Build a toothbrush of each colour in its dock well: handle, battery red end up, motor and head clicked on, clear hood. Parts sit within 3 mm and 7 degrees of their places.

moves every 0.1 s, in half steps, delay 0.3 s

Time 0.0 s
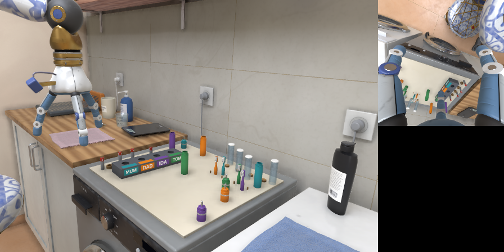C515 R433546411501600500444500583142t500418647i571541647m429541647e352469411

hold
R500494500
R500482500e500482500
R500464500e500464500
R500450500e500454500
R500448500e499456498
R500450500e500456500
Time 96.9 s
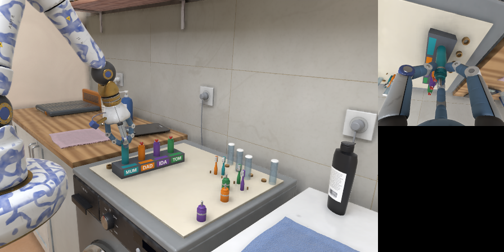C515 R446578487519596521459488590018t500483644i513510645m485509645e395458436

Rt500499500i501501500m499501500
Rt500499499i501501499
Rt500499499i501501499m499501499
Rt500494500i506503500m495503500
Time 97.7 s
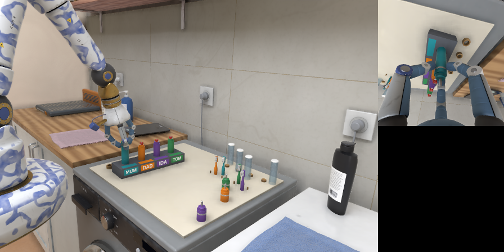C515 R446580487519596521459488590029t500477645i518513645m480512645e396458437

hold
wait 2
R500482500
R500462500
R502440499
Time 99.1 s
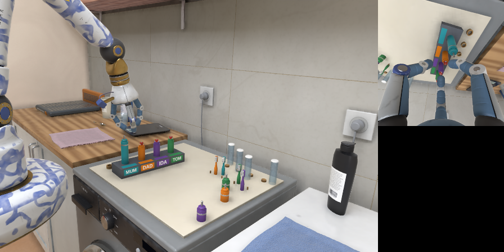C515 R458561481516597518461490591033t500474646i521512646m479512645e396455428

R598524451494506505500
R598526449494506505500
R598528449494506505500
R596532450494506505500
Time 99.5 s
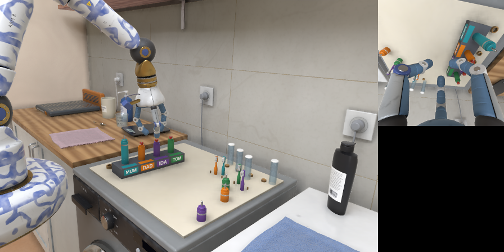C515 R481564468511599512466492594039t500473647i524513647m476514647e409460437

R594534450494506505500e581556524
R594536450494504505500e583562517
R594538450494504505500e584568506
R594540450494506505500e584572497
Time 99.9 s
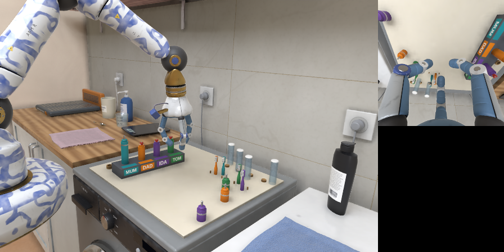C515 R498570459507600507469495595039t500473647i524514647m476514647e426471442

R590540452495506504500e581576489
R577538461495504504500
R562536467496504502500
R539532480
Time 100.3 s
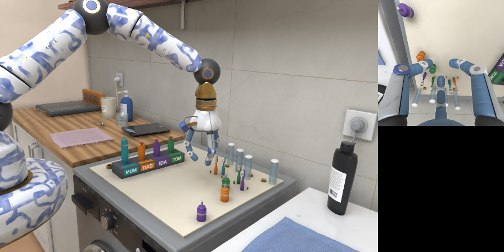C515 R518578448502600502473498596039t500473647i524514647m476514647e444486442

R519526489499502498500
R505514498
hold
R500500500
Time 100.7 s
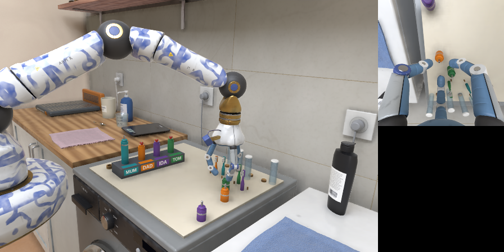C515 R529585442500600500475500597039t500473647i524514647m476514647e452497440

hold
R500502500
R500520500
R499540498
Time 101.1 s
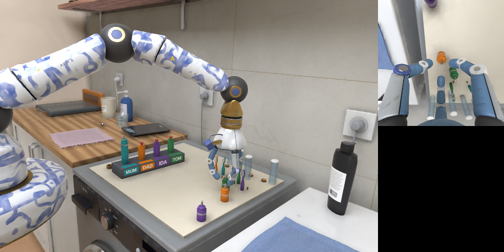C515 R529586442500600500475500597039t500473647i524514647m476514647e453497440

R499548498
R497548499
R498538501
R499526498
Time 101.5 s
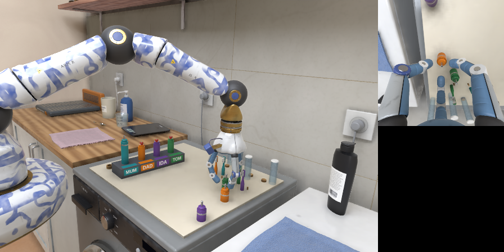C515 R529592442500600500475500597039t500473647i524514647m476514647e454500440

R502512499500500500500
R500504500
hold
Rt500503500i497499500m503498500
